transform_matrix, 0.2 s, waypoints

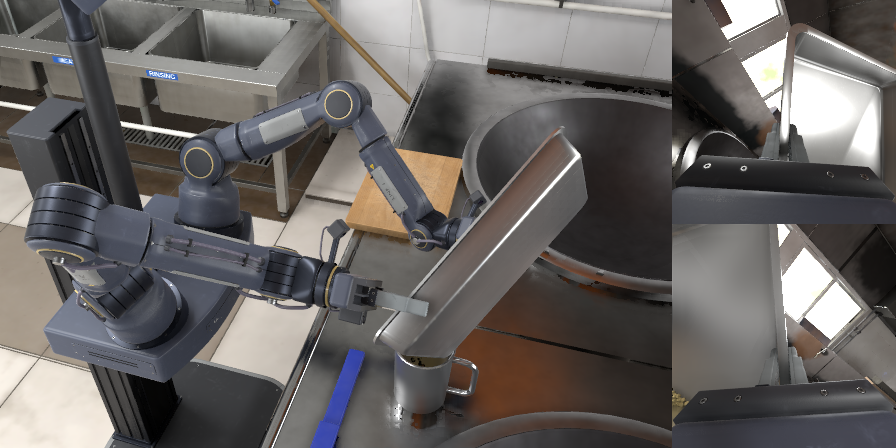R 622 -232 416, 100 -5 1, -4 -71 70, 12. L 766 63 311, 86 -37 35, -49 -42 77, 11. Camera 712 -892 1142, -24 72 -65, 95 30 -2
right matrix: 0.024 -0.044 0.999 0.622 0.702 -0.711 -0.048 -0.232 0.712 0.702 0.014 0.416; gripper: 0.012
left matrix: 0.138 -0.489 0.861 0.766 0.829 -0.418 -0.371 0.063 0.542 0.765 0.348 0.311; gripper: 0.011

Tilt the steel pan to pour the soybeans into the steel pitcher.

right matrix: -0.003 -0.083 0.997 0.616 0.712 -0.700 -0.056 -0.232 0.703 0.709 0.061 0.419; gripper: 0.000
left matrix: 0.118 -0.530 0.840 0.760 0.840 -0.397 -0.369 0.067 0.529 0.749 0.399 0.316; gripper: 0.000
